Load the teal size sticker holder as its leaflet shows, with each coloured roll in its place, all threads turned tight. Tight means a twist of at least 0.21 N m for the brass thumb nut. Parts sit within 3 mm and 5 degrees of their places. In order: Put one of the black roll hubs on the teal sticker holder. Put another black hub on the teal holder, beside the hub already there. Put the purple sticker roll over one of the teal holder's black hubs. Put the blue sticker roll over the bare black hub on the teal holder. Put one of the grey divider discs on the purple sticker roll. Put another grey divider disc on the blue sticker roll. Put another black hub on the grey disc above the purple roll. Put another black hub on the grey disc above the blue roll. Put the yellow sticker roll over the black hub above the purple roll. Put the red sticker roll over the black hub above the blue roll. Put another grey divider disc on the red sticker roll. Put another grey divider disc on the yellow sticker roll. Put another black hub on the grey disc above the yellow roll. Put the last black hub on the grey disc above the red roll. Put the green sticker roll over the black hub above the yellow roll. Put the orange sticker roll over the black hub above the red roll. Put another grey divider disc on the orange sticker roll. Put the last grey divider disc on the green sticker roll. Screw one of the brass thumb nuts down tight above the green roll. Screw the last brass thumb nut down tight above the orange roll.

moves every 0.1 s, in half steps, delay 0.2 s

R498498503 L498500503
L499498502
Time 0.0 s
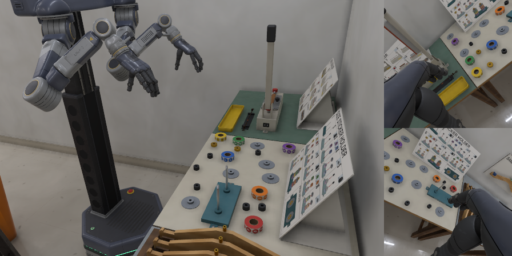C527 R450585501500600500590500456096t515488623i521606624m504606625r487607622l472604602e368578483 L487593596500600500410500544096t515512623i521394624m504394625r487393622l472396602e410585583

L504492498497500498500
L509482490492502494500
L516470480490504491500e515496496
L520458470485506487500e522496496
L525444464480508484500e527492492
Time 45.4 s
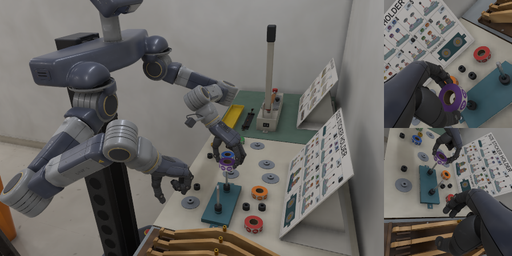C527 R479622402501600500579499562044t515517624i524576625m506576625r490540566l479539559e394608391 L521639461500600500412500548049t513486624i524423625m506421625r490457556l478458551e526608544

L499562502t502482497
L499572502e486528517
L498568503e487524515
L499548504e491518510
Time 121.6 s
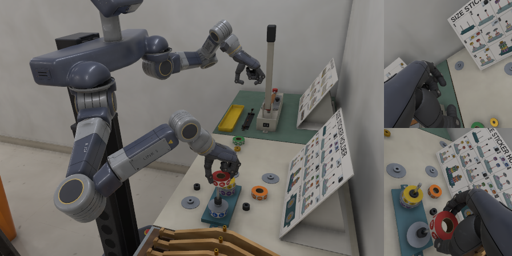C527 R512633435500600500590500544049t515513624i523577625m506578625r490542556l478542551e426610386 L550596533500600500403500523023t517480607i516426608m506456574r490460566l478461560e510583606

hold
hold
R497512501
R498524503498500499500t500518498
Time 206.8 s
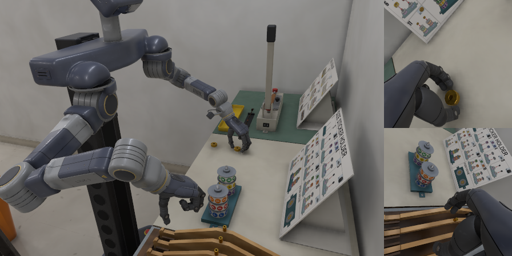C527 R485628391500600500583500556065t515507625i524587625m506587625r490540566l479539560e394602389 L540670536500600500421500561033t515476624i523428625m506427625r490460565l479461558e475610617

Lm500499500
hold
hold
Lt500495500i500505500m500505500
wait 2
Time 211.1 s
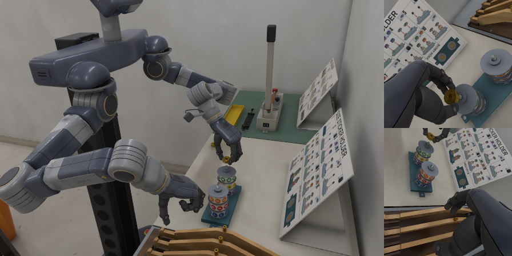C527 R485628390500600500583500556065t515507625i524587625m506587625r490540566l479539560e394602389 L520636461500600501421500561022t516473624i524436626m507436625r490458556l478458551e526608547

hold
hold
L499504504
L501508506497500501500
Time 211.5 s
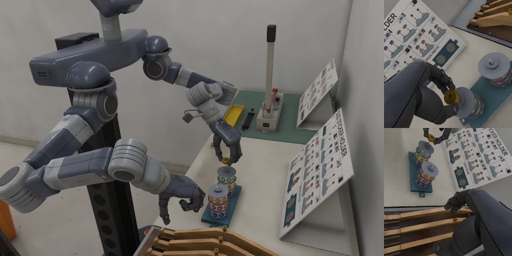C527 R485628391500600500583500556065t515507625i524587625m506587625r490540566l479539560e394602389 L520636461500600500421500561022t516473624i524436626m507436625r490458556l478458551e526608547

L501508506
L499508504
L498508503
L499508502
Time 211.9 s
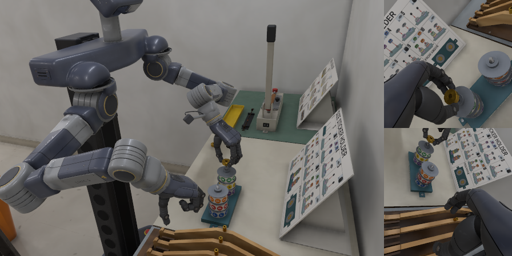C527 R485628391500600500583500556065t515507625i524587625m506587625r490540566l479539560e394602389 L520638461500600499421500561022t516473624i524436626m507436625r490458556l478458551e525610549

L499510502
L498510503500504500500
L498506503500528500500
L499500502500554500500e505490547
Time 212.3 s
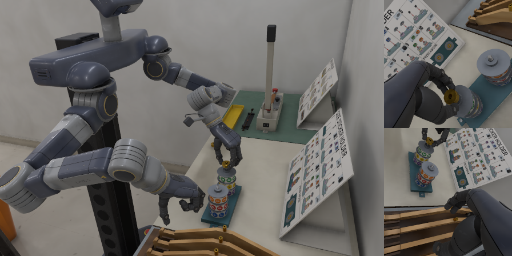C527 R485628391500600500583500556065t515507625i524587625m506587625r490540566l479539560e394602389 L520640461500600500421500562022t516473624i524436626m507436625r490458556l478458551e525611550

L498498503500576500500
L496498502500588500500e509474554
L496498502500590500500e512466539
L496496502500588500500
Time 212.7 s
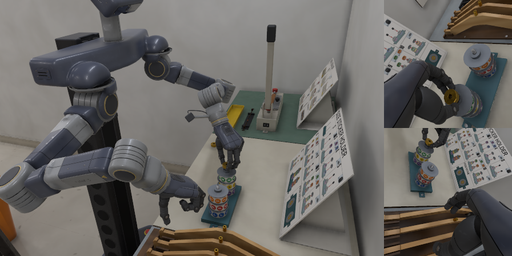C527 R485628391500600500583500556065t515507625i524587625m506587625r490540566l479539560e394602389 L521641461500600501463500593022t516473624i524436626m507436625r490458556l478458551e526608561

L498496503499590502500
L498498503499592502500
L498496503497578501500t501484496i498510497m499509496r500499499
L497496505498558499500
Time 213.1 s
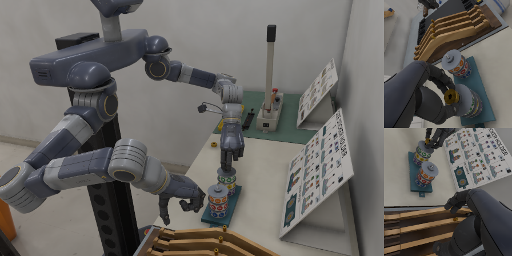C527 R485628391500600500583500556065t515507625i524587625m506587625r490540566l479539560e394602389 L521641461500600500529500596022t516473624i524436626m507436625r490458556l478458551e527604561

L497496505500534500500e506490477
L498496503500514500500
hold
hold
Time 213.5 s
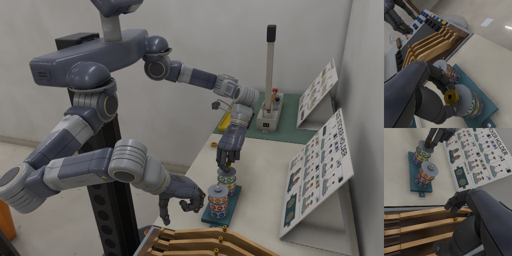C527 R485628390500600500583500556065t515507625i524587625m506587625r490540566l479539560e394602389 L520641461500600500555500584022t516473624i524436626m506437625r490457556l478458551e528603557

Lt501484496i498509497m500508497
L498498503t500492499i499504499m500504499
L498498503503500499500t500501500i501500500m500499500
Lt500501500i500498500m500498500
L498500503t500503500i500497500m500497500
Lt500503500i500496500m500496500
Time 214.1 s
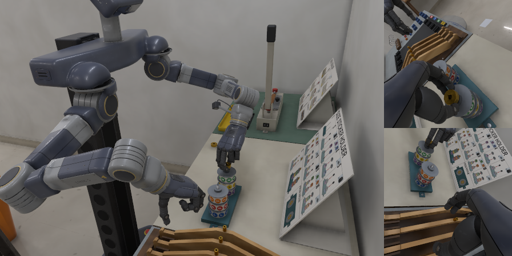C527 R485628391500600500583500556065t515507625i524587625m506587625r490540566l479539560e394602389 L520641461500600501555499584024t516474625i524435626m506435626r490457556l478458551e528602556

Lt500508500i500491500m500490500r500502502l500501502
L497500491t500506500r500501504l501503503
L494500477r500502507l500502505
L495500472500496500500r500501506l500501503
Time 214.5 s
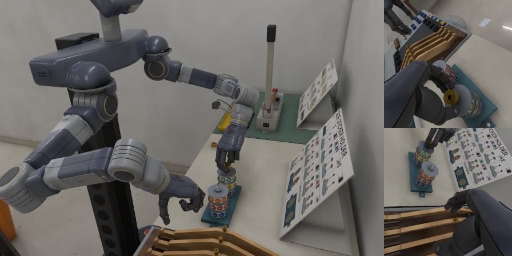C527 R485628391500600500583500556065t515507625i524587625m506587625r490540566l479539560e394602389 L520641461500600501555499584036t516480625i524428626m506428626r490458557l478459552e528603555

L496498473500490500500t499498500r500500504l500500502
L493498474497488501500t498494499r500500502l501500502
L490498476497488501500t498490499r500500502
L481498482499490502500t501487499
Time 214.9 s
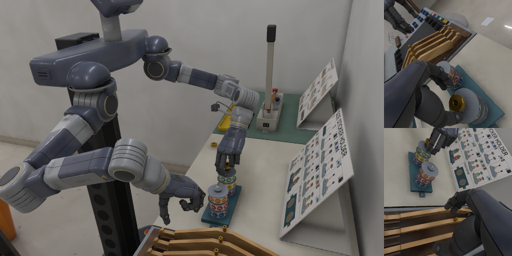C527 R485628391500600500583500556065t515507625i524587625m506587625r490540566l479539560e394602389 L520641455500600501551499586051t515491625i524425626m506424626r490459563l478461556e529602551

L473498489500490500500t504486499r500500502l500500502
L471498500498488499500t508485499r500501501
L472498510499488502500t512487499e501498513
L479500520499488502500t514494500l500500501
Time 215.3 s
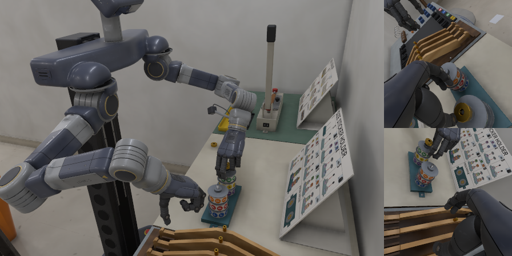C527 R485628390500600500583500556065t515507625i524587625m506587625r490540566l479539560e394602389 L518641451500600501544499590042t506482623i524425626m506424626r490459565l479461558e529602550

L490500525500486500500t512502501
L502502526500486500500t507506502
L512502522500488500500t502508502
L518500517500490500500t499510502
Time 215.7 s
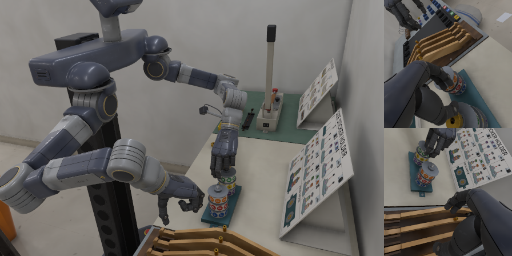C527 R484628391500600500583500556065t515507625i524587625m506587625r490540566l479539560e394602389 L514641454500600500536500593031t520471622i524425626m506424626r490460566l479461560e528602555

L524500511500490500500t495511502
L527500503500488500500t494511501
L528500495500488500500t492509501
L526500486498488499500t488506500
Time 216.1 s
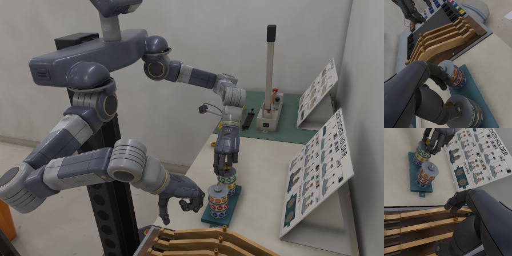C527 R484628391500600500583500556065t515507625i524587625m506587625r490540566l479539560e394602389 L517641457499600501528500596039t526479624i524425626m506424626r490460566l479461560e528603557

L519498479498488499500t487499500
L507498476498490499500t489493499
L494498477498490499500t492489499
L483498482498490499500t497487499e503490488
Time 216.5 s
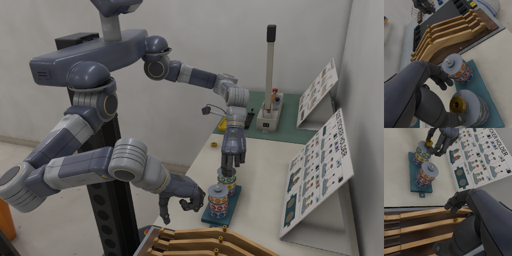C527 R485628391500600500583500556065t515507625i524587625m506587625r490540566l479539560e394602389 L522641455500600501519499598054t515493625i524425626m506424626r490460566l479461560e529602555

L476496489498490499500t501487500
L474496499500488500500t506487500
L476498508500488500500t509491500
L477498513499488502500
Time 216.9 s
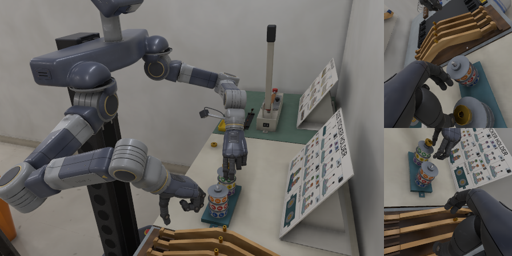C527 R485628391500600500583500556065t515507625i524587625m506587625r490540566l479539560e394602389 L520641451501600500512499599043t503483623i524425626m506424626r490460566l479461560e529601553

L479498520499488502500
L487498527502488501500t514505503
L502500530502488501500t513513503
L515504524500488500500t511519504
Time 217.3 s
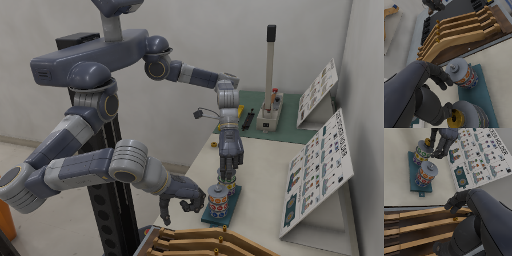C527 R485628390500600500583500556065t515507625i524587625m506587625r490540566l479539560e394602389 L518641453500600500503500600026t511465621i524425626m506424626r490460566l479461560e529601556

L525504520500488500500t506523504
L528504512503488499500t498523503
L531504501501488498500t496519502
L526502491498488499500t492511501
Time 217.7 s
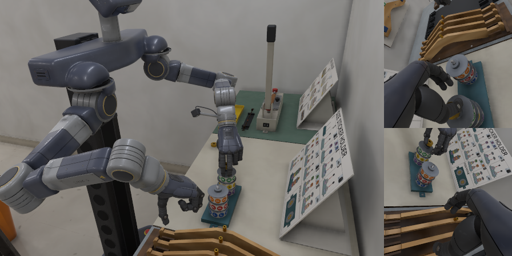C527 R484628391500600500583500556065t515507625i524587625m506587625r490540566l479539560e394602389 L519641456499600500495500600038t530478624i524425626m506424626r490460566l479461560e528602559

L517500485500488500500t491503500
L506498480500490500500t490495500
L500498478498490499500t490489500e503494478
L493498481498488499500t491482500e503492481
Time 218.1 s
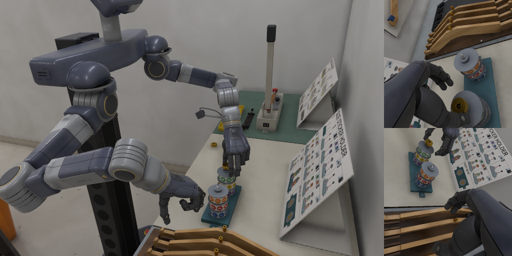C527 R485628391500600500583500556065t515507625i524587625m506587625r490540566l479539560e394602389 L524641455499600501485499599060t524500624i524425626m506424626r490460566l479461560e529602556

L485498483498488499500t493476500
L476498489498490499500t499473499
L472496495497490501500t506472499
L472496503497488501500t513474499
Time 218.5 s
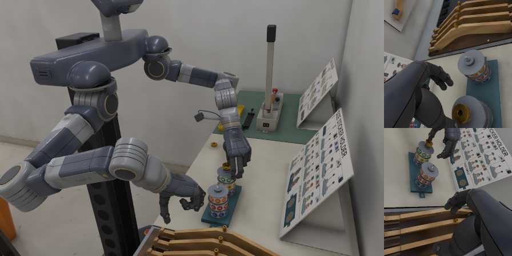C527 R485628391500600499583500556065t515507625i524587625m506587625r490540566l479539560e394602389 L524642453500600501477499597058t503497623i524425626m506424626r490460566l479461560e529601554

L473498511499488502500t516479499
L480498518499488502500t517489500
L485498522499488502500t519498502
Lt518508504
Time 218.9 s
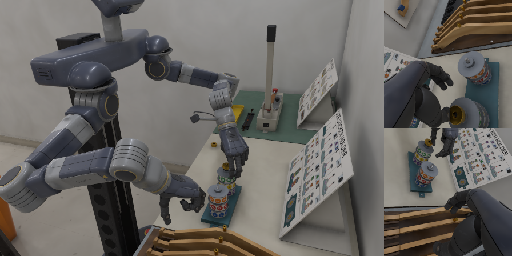C527 R485628390500600500583500556065t515507625i524587625m506587625r490540566l479539560e394602389 L522642454501600500470500595026t501466619i524425626m506424626r490460566l479461560e529602556

L488498511t515517506
Lt512523506
Lt508527506
L503502509502498501500t502528505
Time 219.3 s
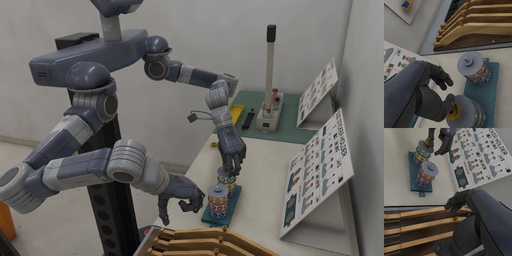C527 R484628390500600500583500556065t515507625i524587625m506587625r490540566l479539560e394602389 L520641455500600499466501594019t522459619i524425626m506424626r490460566l479461560e528602557

L512502511502494501500t500522502
L518500510500492500500t499513500
L520500506500490500500t490498500
L519498501500488500500t488491500
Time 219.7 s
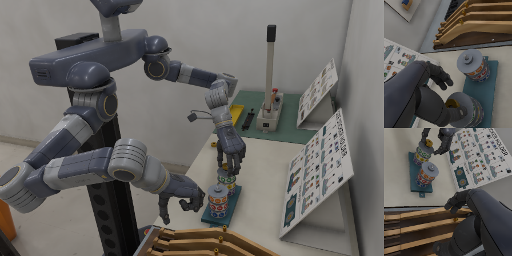C527 R485628391500600500583500556065t515507625i524587625m506587625r490540566l479539560e394602389 L522641457500600501463499593050t527490625i524425626m506424626r490460566l479461560e528603558

L517498492498488499500t492490500e502494489
L517498485498490499500t492486499e504490483
L511498481498490499500t495483499
L500498476498488499500t499481499
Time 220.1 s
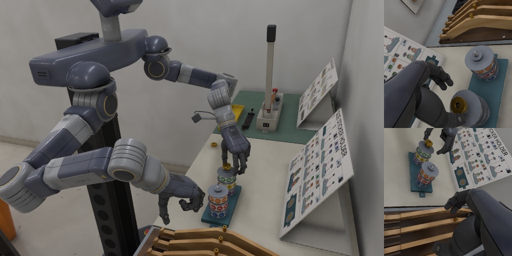C527 R484628391500600500583500556065t515507625i524587625m506587625r490540566l479539560e394602389 L526642457500600501455499590055t516494625i524425626m506424626r490460566l479461560e529602556

L488498478500488500500t504483499
L480496487500488500500t507488499
L473498497498490499500t508494500
L474500507498490499500t507501500
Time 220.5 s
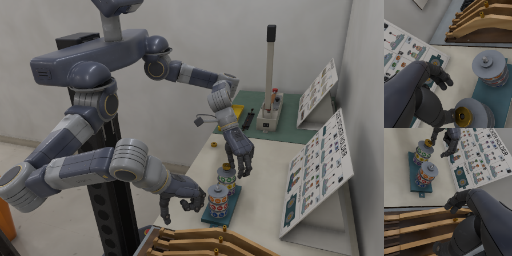C527 R485628391500600500583500556065t515507625i524587625m506587625r490540566l479539560e394602389 L527642453500600501448499586035t509475623i524425626m506424626r490460566l479461560e529601551

L480500515500488500500t506506501
L487500523500488500500t504510502
L494502527502488501500t501514503
L500504529502488501500t497518503
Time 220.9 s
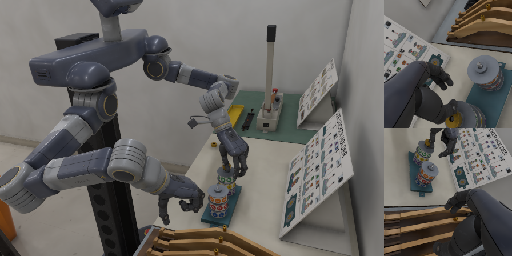C527 R485628390500600500583500556065t515507625i524587625m506587625r490540566l479539560e394602389 L523641453500600500441500581027t519467622i524425626m506424626r490460566l479461560e528603551

L510504528503488499500t493521503
L520504528501490498500t490522502
L530502520501490498500t489517501
L532500510500488500500t489507500e503492502
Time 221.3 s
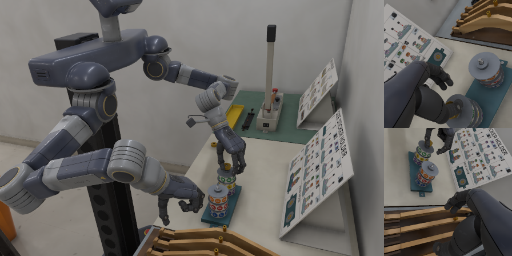C527 R484628390500600500583500556065t515507625i524587625m506587625r490540566l479539560e394602389 L522641457500600500435500576041t527481624i524425626m506424626r490460566l479461560e528604553

L525500495500488500500t488498500
L514500486500490500500t491494500
L505498482501490498500t495490500
L500498483499488497500t500488500
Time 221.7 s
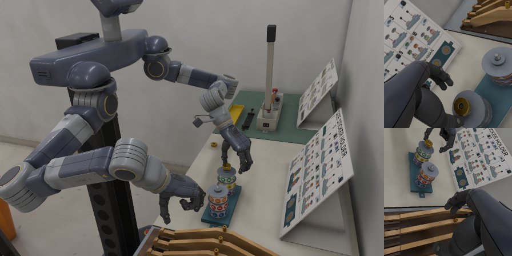C527 R485628391500600499583500556065t515507625i524587625m506587625r490540566l479539560e394602389 L528642458499600500428499570055t511495624i524425626m506424626r490460566l479461560e528603552

L491498484498488499500t506486500
L483498486499490502500t510486500
L475498490499492502500t513489500
L468500498t514495501
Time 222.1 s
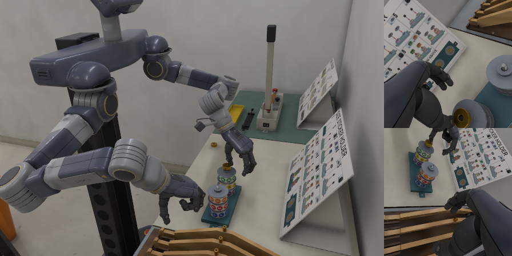C527 R485628391500600500583500556065t515507625i524587625m506587625r490540566l479539560e394602389 L529642455500600501423500563045t500484623i524425626m506424626r490460566l479461560e528603547

L468500508500498500500t514502502
L472500517500498500500t514510503
L482502524t510516503
L493504529t507522504
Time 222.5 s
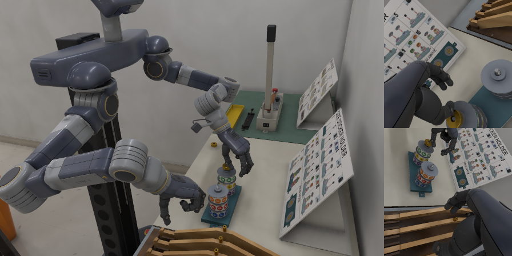C527 R485628390500600500583500556065t515507625i524587625m506587625r490540566l479539560e394602389 L525641454501600500421500561025t514464621i524425626m506424626r490460566l479461560e528604545

L504504529t499524504e503496521
L511506527t497525503
L516506523t491528504
L517506518t487529503
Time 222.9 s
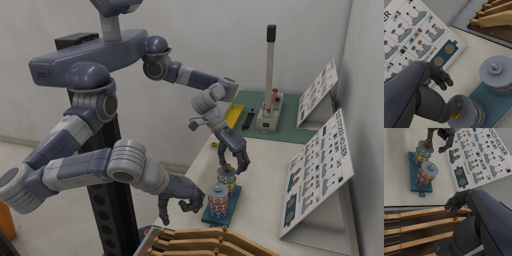C527 R485628390500600500583500556065t515507625i524587625m506587625r490540566l479539560e394602389 L525641457500600499420501560029t533468621i524425626m506424626r490460566l479461560e528603549

L517506511t482529503
L517508504t479529502
L512508501t475526501
L504508498t472522500
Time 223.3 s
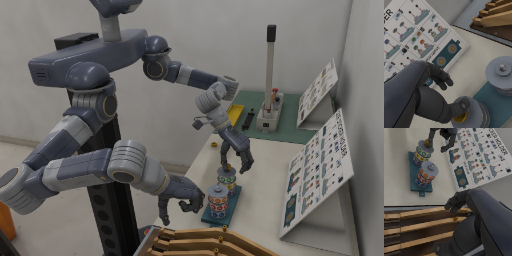C527 R484628390500600500583500556065t515507625i524587625m506587625r490540566l479539560e394602389 L528641457500600499420500560040t538480623i524425626m506424626r490460566l479461560e528603549

L495510497t471518499
L488510499t472514498
L482510505t473511498
L478510512t471509496
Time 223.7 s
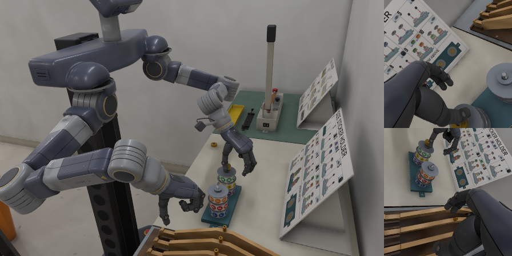C527 R485628390500600500583500556065t515507625i524587625m506587625r490540566l479539560e394602389 L528641453499600499420500559050t527489625i524425626m506424626r490460566l479461560e528603545

L477510520t471509496
L477510530t474511496
L485508540t477514496e501502520
L492508548t478520497e503500528
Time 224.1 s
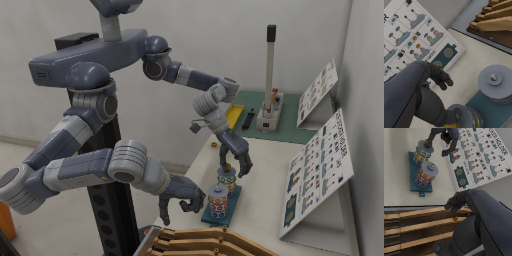C527 R485628390500600500583500556065t515507625i524587625m506587625r490540566l479539560e394602389 L524641452500600499420500560039t515479624i524425626m506424626r490460566l479461560e528604544

L496508548t477525497
L498508547t475529498
L496508545t472533497
L493508543
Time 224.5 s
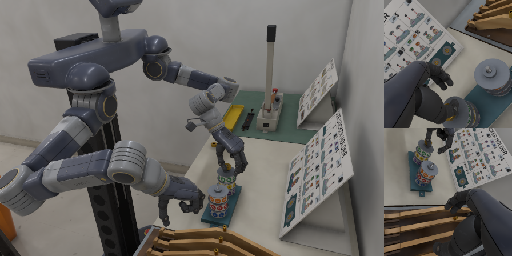C527 R485628390500600500583500556065t515507625i524587625m506587625r490540566l479539560e394602389 L522641456500600498420501560029t521468622i524425626m506424626r490460566l479461560e528604548

L494502523t492508498
Lt514488504
Lt518484505
Lt514487503
